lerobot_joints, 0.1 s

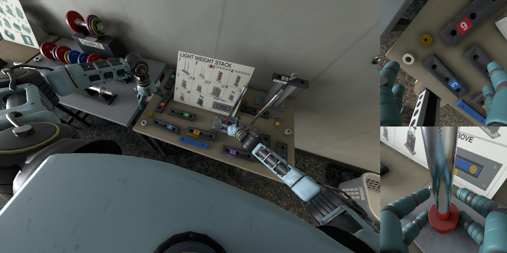R joints 27 33 -69 80 -2 -9 136, 527 -53 46, 65 56 -52, 65 -76 0, 34, tips 19 -25 131, 19 25 131, -19 26 131, -19 -25 131. L joints 59 70 -78 100 -103 75 -14, 443 361 161, 0 0 -100, 71 -71 0, 112, tips 19 66 131, 19 -66 131, -19 -66 131, -19 66 131. Torso joints 773. Base. Camera 112 23 713, 42 15 -90, 34 -94 0
{"right_j1.pos": 26.8, "right_j2.pos": 32.8, "right_j3.pos": -68.9, "right_j4.pos": 79.6, "right_j5.pos": -1.9, "right_j6.pos": -9.2, "right_j7.pos": 136.4, "right_grip.pos": 31, "right_thumb_x.pos": 18.6, "right_thumb_y.pos": -25.0, "right_thumb_z.pos": 130.7, "right_index_x.pos": 18.6, "right_index_y.pos": 25.3, "right_index_z.pos": 130.9, "right_middle_x.pos": -18.6, "right_middle_y.pos": 25.8, "right_middle_z.pos": 131.1, "right_ring_x.pos": -18.6, "right_ring_y.pos": -25.5, "right_ring_z.pos": 131.3, "left_j1.pos": 59.3, "left_j2.pos": 70.5, "left_j3.pos": -78.0, "left_j4.pos": 100.3, "left_j5.pos": -103.3, "left_j6.pos": 74.8, "left_j7.pos": -14.4, "left_grip.pos": 100, "left_thumb_x.pos": 18.6, "left_thumb_y.pos": 66.1, "left_thumb_z.pos": 131.0, "left_index_x.pos": 18.6, "left_index_y.pos": -66.1, "left_index_z.pos": 131.0, "left_middle_x.pos": -18.6, "left_middle_y.pos": -66.1, "left_middle_z.pos": 131.0, "left_ring_x.pos": -18.6, "left_ring_y.pos": 66.1, "left_ring_z.pos": 131.0, "t1.pos": 773.5, "forward.pos": 0.0, "left.pos": 0.0, "turn_left.pos": 0.0}

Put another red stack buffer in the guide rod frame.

{"right_j1.pos": 25.8, "right_j2.pos": 31.6, "right_j3.pos": -68.0, "right_j4.pos": 77.7, "right_j5.pos": -2.7, "right_j6.pos": -8.3, "right_j7.pos": 135.9, "right_grip.pos": 31, "right_thumb_x.pos": 18.6, "right_thumb_y.pos": -25.8, "right_thumb_z.pos": 130.4, "right_index_x.pos": 18.6, "right_index_y.pos": 25.8, "right_index_z.pos": 130.3, "right_middle_x.pos": -18.6, "right_middle_y.pos": 20.7, "right_middle_z.pos": 130.1, "right_ring_x.pos": -18.6, "right_ring_y.pos": -19.0, "right_ring_z.pos": 130.1, "left_j1.pos": 59.3, "left_j2.pos": 70.4, "left_j3.pos": -78.0, "left_j4.pos": 100.3, "left_j5.pos": -103.2, "left_j6.pos": 74.8, "left_j7.pos": -14.4, "left_grip.pos": 100, "left_thumb_x.pos": 18.6, "left_thumb_y.pos": 66.1, "left_thumb_z.pos": 131.0, "left_index_x.pos": 18.6, "left_index_y.pos": -66.1, "left_index_z.pos": 131.0, "left_middle_x.pos": -18.6, "left_middle_y.pos": -66.1, "left_middle_z.pos": 131.0, "left_ring_x.pos": -18.6, "left_ring_y.pos": 66.2, "left_ring_z.pos": 131.0, "t1.pos": 773.5, "forward.pos": 0.1, "left.pos": -0.1, "turn_left.pos": 0.0}
